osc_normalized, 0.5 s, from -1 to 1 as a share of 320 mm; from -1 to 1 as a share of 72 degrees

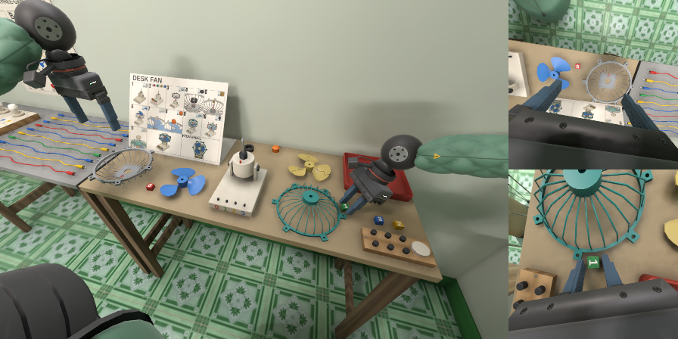R 618 -85 18, -19 35 -92, 88 48 0, 32. L 458 602 249, 0 0 -100, 0 100 0, 110. Camera 138 34 510, 71 27 -65, 36 -93 0

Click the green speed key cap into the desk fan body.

[-0.002, 0.000, 0.041, 0.000, 0.000, 0.000, 1.00, 0.000, 0.000, 0.000, 0.000, 0.000, 0.000, -1.00]
